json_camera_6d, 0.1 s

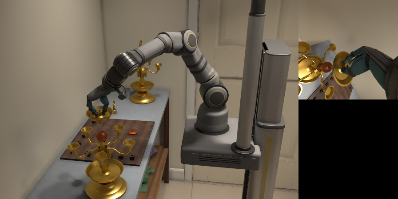R -173 43 1180, 3 76 65, -100 2 2, 11, tips 13 25 104, 19 48 104, 1 50 105. Base. Camera 857, -2 -91 -42
{"arm": {"position": [-0.173, 0.043, 1.180], "rotation": [-0.003, 0.648, -0.761, -1.000, 0.020, 0.022], "gripper": 0.011, "thumb": [0.013, 0.025, 0.104], "index": [0.019, 0.048, 0.104], "middle": [0.001, 0.050, 0.105]}, "base": [0.000, 0.000, 0.000]}

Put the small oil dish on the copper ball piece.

{"arm": {"position": [-0.173, 0.045, 1.176], "rotation": [-0.004, 0.644, -0.765, -1.000, 0.020, 0.022], "gripper": 0.000, "thumb": [0.011, 0.045, 0.097], "index": [0.019, 0.042, 0.102], "middle": [0.004, 0.035, 0.097]}, "base": [0.000, 0.000, 0.000]}
